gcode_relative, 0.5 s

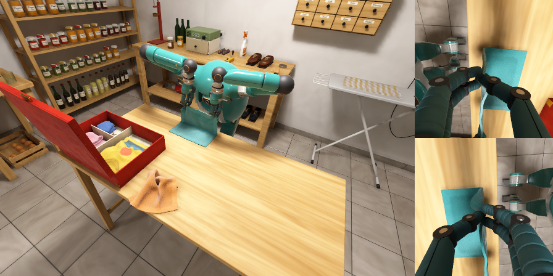R 380 -26 143, -4 -15 -99, -100 1 4, 0, tips 0 -8 145, 12 5 147, -12 4 146. L 385 167 140, -5 -4 -100, 100 0 -5, 0, tips 0 0 143, 12 -11 145, -12 -11 145. Base. Camera 1203 565 714, -69 -36 -63, -50 86 5

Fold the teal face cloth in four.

T1 G91 G1 X20.5 Y-0.1 Z-18.2 A0.3 B5.2 C-0.7 S0.0
T2 G91 G1 X20.3 Y0.5 Z-18.9 A0.0 B5.5 C0.0 S0.0
